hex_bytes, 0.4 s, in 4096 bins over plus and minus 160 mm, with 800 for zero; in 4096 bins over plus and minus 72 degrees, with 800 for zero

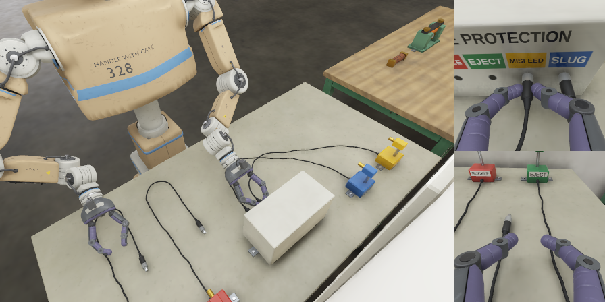R -348 724 286, 52 42 -75, -82 0 -57, 28, tips 0 -22 146, 0 22 146. L 75 717 414, 57 46 -68, -77 0 -64, 7, tips 0 10 144, 0 -14 145. Base. Camera 775, -3 75 66, 100 4 0

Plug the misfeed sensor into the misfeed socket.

80080080F800800800C6B8008008008008008007D88007CE800800800FFF80080080080080C7F3800800800
